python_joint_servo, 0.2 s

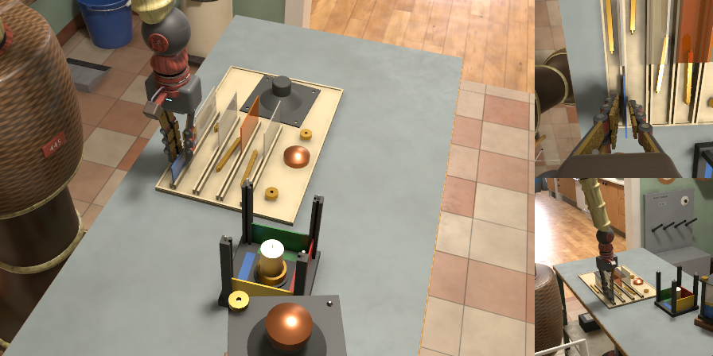R joints -15 15 44 106 0 14 -85, 436 113 61, 1 0 -100, 98 18 1, 17. Torso joints 325. Base. Camera 977 -569 881, -31 62 -72, 88 47 2
arm.servo_j([-0.270, 0.264, 0.769, 1.858, 0.002, 0.237, -1.484])
arm.gripper.move(0.017)
torso.move(0.325)
base.move(0.000, 0.000, 0.000)

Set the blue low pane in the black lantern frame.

arm.servo_j([-0.270, 0.265, 0.769, 1.857, 0.002, 0.238, -1.484])
arm.gripper.move(0.000)
